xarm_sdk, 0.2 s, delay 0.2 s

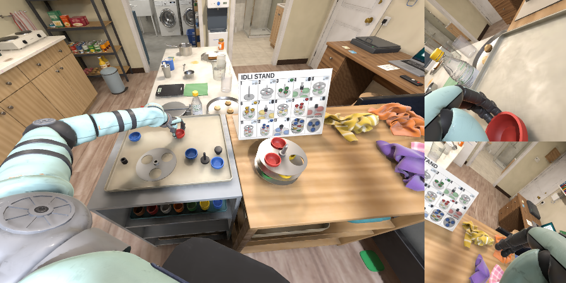R 393 -366 530, 0 0 -100, 100 0 0, 81, tips 13 -10 103, 18 89 104, 3 89 105. L 549 399 30, 0 -1 -100, -100 5 0, 50, tips 13 -8 104, 20 -70 106, 5 -71 105. Base. Head 22 45. Camera 100 30 577, 61 26 -74, 37 -93 -2
right.set_servo_cartesian([392.9, -365.8, 529.8, 180.0, 0.0, 90.0])
right.set_gripper_position(850)
right.move_thumb(12.6, -10.3, 103.3)
right.move_index(17.8, 89.0, 104.3)
right.move_middle(3.4, 89.5, 105.3)
left.set_servo_cartesian([548.5, 399.3, 30.2, 179.9, -0.4, -93.1])
left.set_gripper_position(524)
left.move_thumb(12.6, -8.1, 104.5)
left.move_index(19.7, -70.3, 105.5)
left.move_middle(5.3, -70.6, 105.3)
base.move(0.0, 0.0, 0.0)
head.move(21.7, 44.8)

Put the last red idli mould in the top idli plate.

right.set_servo_cartesian([392.8, -365.9, 529.8, 180.0, -0.1, 90.0])
left.set_servo_cartesian([548.1, 399.1, 37.3, 179.9, -0.4, -93.1])
left.set_gripper_position(368)
left.move_thumb(12.9, -19.1, 103.5)
left.move_index(19.2, -64.4, 105.4)
left.move_middle(5.3, -64.6, 104.5)
base.move(0.1, 0.0, 0.0)
